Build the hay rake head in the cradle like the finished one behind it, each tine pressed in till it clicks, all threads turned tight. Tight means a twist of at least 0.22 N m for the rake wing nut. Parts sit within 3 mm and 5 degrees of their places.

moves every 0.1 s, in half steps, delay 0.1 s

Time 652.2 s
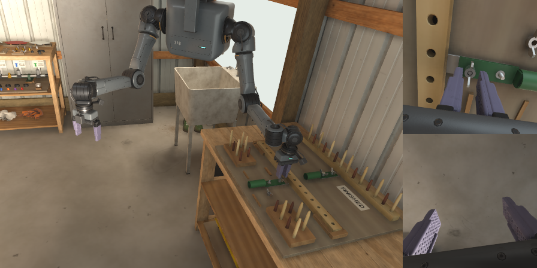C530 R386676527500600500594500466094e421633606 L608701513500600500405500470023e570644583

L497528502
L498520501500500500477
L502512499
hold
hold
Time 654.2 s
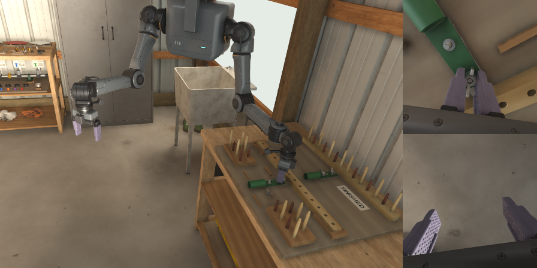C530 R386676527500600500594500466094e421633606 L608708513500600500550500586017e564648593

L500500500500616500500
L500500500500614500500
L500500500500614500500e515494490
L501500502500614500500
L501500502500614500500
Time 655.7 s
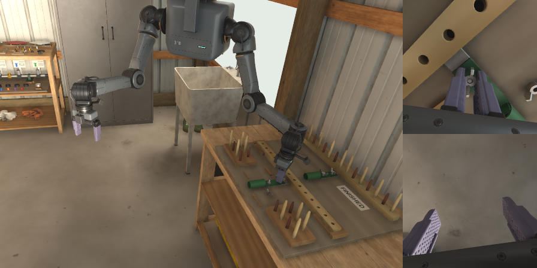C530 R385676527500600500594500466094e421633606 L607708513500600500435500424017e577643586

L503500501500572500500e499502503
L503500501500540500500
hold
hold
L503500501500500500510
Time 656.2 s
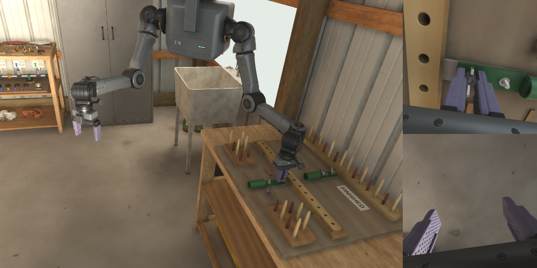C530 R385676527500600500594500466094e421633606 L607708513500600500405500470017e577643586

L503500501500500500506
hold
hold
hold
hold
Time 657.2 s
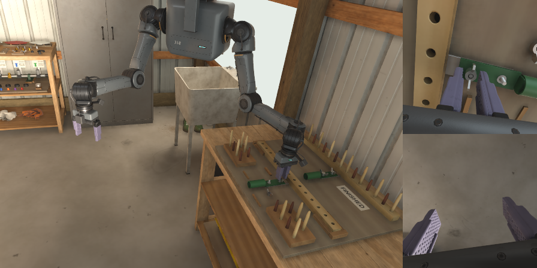C530 R386676527500600500594500466094e421633606 L608703513500600500408500461023e570644585

L502500503502398499500
L498500501502392499500
L499500498500390500500
L500500500499392498500
L501500502499392498500
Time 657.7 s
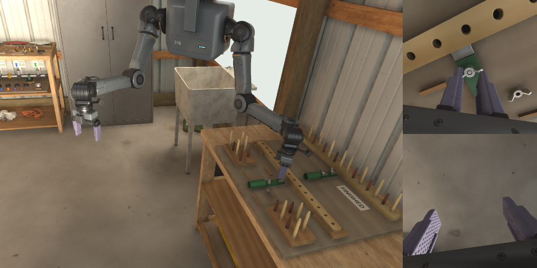C530 R386676527500600500594500466094e421633606 L608701513500600500480500402023e565646589

L500500500500390500500
L500500500500390500500
L500500500500390500500
L500500500500390500500
L499500498500390500500
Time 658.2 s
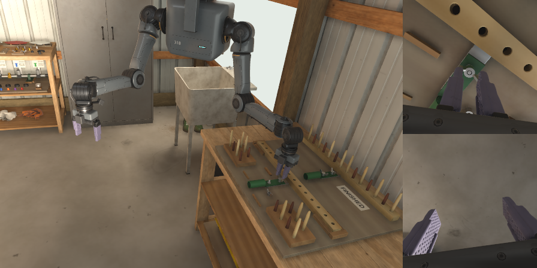C530 R386676527500600500594500466094e421633606 L608701513500600500576500435023e564648592

L500500500500390500500
L500500500500390500500
L500500500500390500500
L502500499500390500500
L502500499500390500500
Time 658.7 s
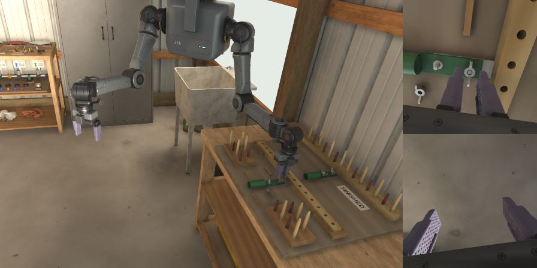C530 R386676527500600500594500466094e421633606 L607702513500600500594500535023e565648593

L500500500500390500500
L498500501500392500500
L500500500500392500500
L502500499501390502500
L500500500501390502500
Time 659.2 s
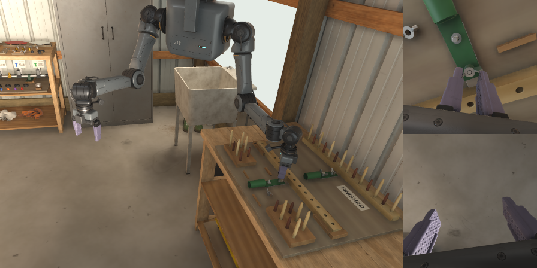C530 R386676527500600500594500466094e421633606 L608702513500600499515501599023e567647591

L500500500502390499500
L500500500502390499500
L500498500500390500500
L500498500500390500500e504496488
L500500500500390500500e501500497
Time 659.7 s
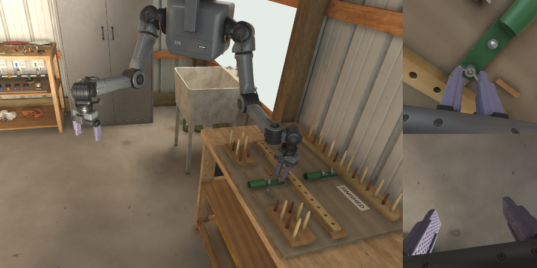C530 R386676527500600500594500466094e421633606 L608701513500600500421500561023e570644585

L498502501500394500500e500500500
L500500500500410500500e500500500
L500500500500430500500e499500503
L500500500500460500500
hold
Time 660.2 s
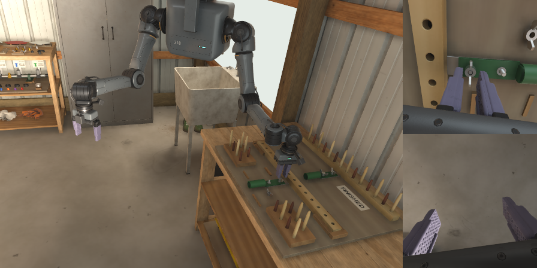C530 R386676527500600500594500466094e421633606 L608701513500600500403500475023e570644584

hold
hold
L501516502
L501532502
L497532499
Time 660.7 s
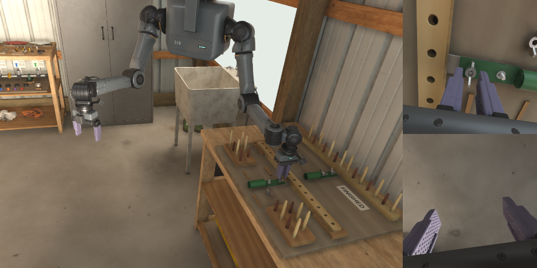C530 R386676527500600500594500466094e421633606 L608703513500600500405500470023e569644584

L499522498500500500477
L502510499
hold
hold
L501500502500504500500
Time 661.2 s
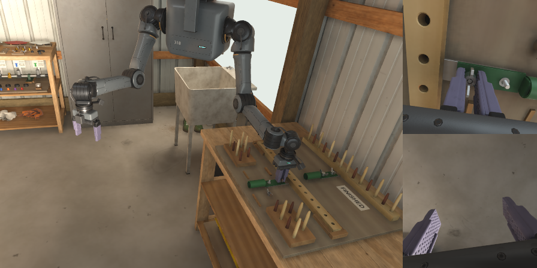C530 R386676527500600500594500466094e421633606 L608708513500600500405500470017e564644581

L501500502500530500500
L501500502500558500500
L501500502500586500500
L501500502500608500500
L501500502500614500500
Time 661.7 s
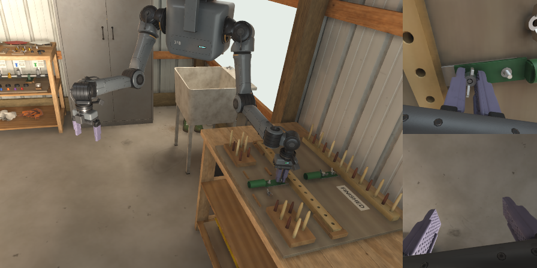C530 R386676527500600500594500466094e421633606 L607708513500600500401500511017e564645584

L501500502500616500500
L501500502499616498500
L501500502499616498500
L501500502500616500500
L503500501500616500500
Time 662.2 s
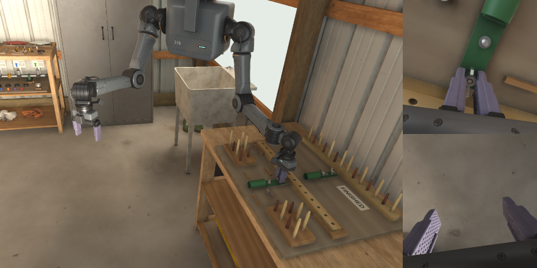C530 R386676527500600500594500466094e421633606 L607708513500600500464500593017e564647591

L503500501500616500500
L503500501500618500500
L503500501499618498500
L502500499499616498500
L502500499500616500500
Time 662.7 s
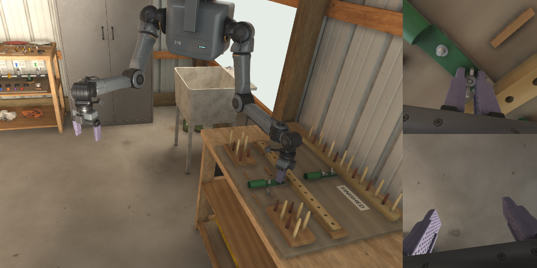C530 R386676527500600500594500466094e421633606 L607708513500600500568500573017e564648593

L502500499500616500500
L502500499499616498500
L502500499499616498500
L502500499500616500500e525492484
L502500499500616500500
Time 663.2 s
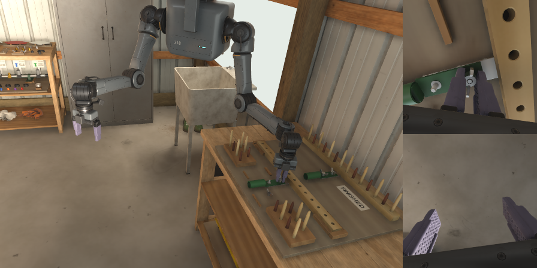C530 R386676527500600500594500466094e421633606 L607708513500600500596500473017e567647592

L502500499500616500500
L500500500499616498500
L500500500499618498500
L500500500502618499500e533488488
L501500502502616499500e516494495
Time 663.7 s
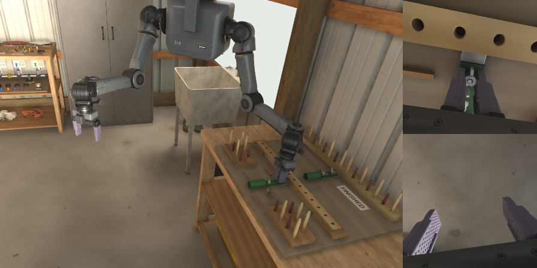C530 R386676527500600500594500466094e421633606 L607708513500600500518500402017e575644587

L501502502500614500500e504498500
L501502502500614500500e501500502
L501502502500612500500e501500502
L501502502500596500500e503500501
L501502502500574500500e503500501
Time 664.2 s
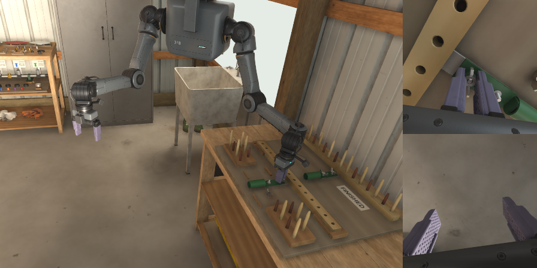C530 R386676527500600500594500466094e421633606 L607708513500600500421500439017e577643587

L501502502500540500500
L501500502500512500500
L501500502500502500500
hold
L501500502500500500510
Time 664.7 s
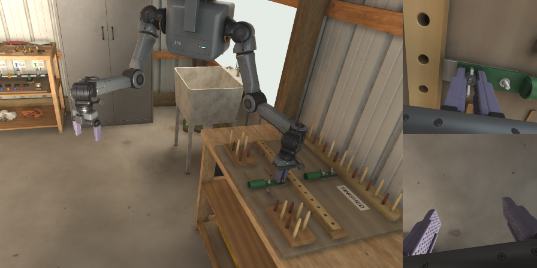C530 R386676527500600500594500466094e421633606 L607708513500600500405500470017e578643586

L501500502500498500506
hold
hold
hold
L500500500
L499496498500498500500
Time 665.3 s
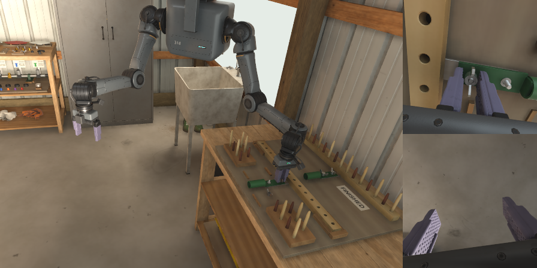C530 R386676527500600500594500466094e421633606 L608708514500600500405500470023e578643587

L501474497500488500500e461508491
L501454497500474500500
L497468502500444500500
L501488502500414500500
L502500503502398499500
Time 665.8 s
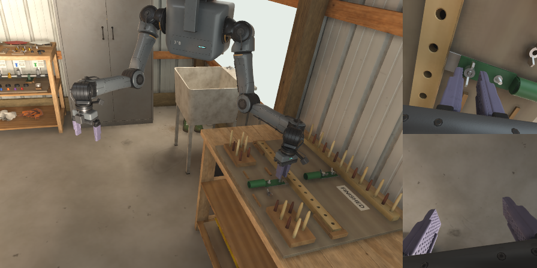C530 R385676527500600500594500466094e421633606 L607702513500600499414500448023e569644584

L500500500502392499500
L499500498500390500500
L500500500500390500500
L498502501499390498500
L500500500499390498500
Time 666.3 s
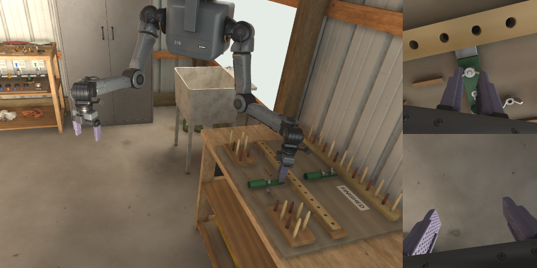C530 R386676527500600500594500466094e421633606 L608702513499600500501500400023e565646589

L500500500500390500500
L502500499500390500500
L500500500500390500500
L500500500500392500500
L500500500500392500500
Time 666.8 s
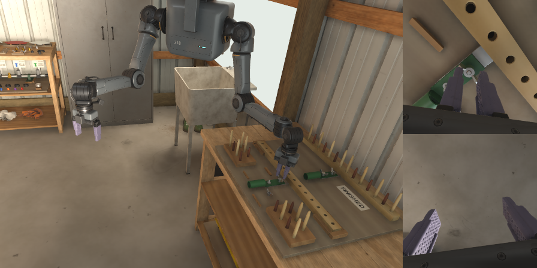C530 R386676527500600500594500466094e421633606 L608702513500600500588500453023e564648593

L500500500500390500500
L500500500500390500500
L500500500500390500500
L500498500500390500500
L500498500500390500500
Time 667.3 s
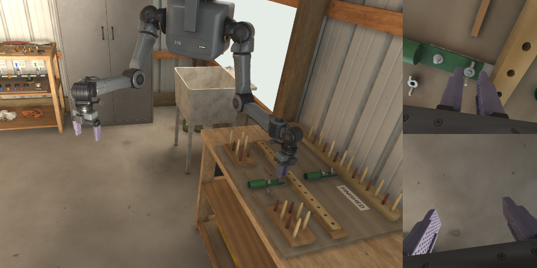C530 R386676527500600500594500466094e421633606 L607702513500600500584500554023e565648593

L500500500500390500500
L499502498501390502500
L501500497501390502500
L502498499502390499500
L501500502502390499500
